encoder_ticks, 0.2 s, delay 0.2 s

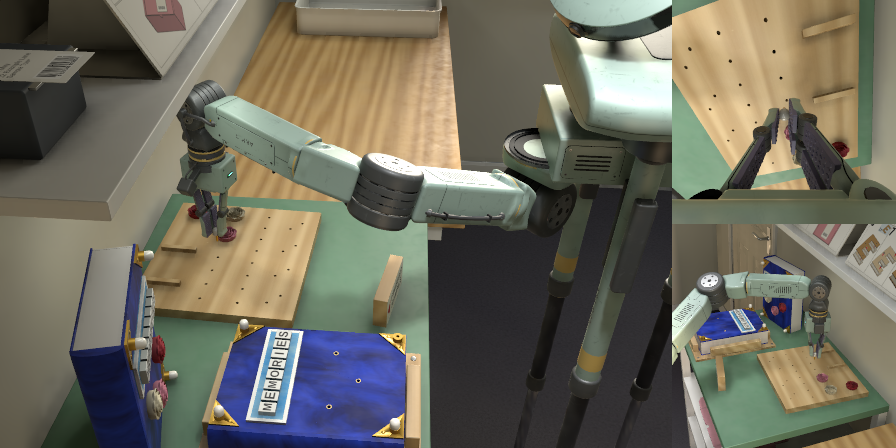R joints -45 112 90 78 69 94 -107, 803 36 99, 1 0 -100, 95 -30 0, 12. Torso joints 600. Base. Camera 473 1080 867, 8 -81 -58, -100 -10 -1
1539,3324,3072,2938,2828,3120,832,12,600,0,0,2048

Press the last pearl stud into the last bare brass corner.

1371,3342,2946,3074,2800,3187,822,0,601,0,0,2048
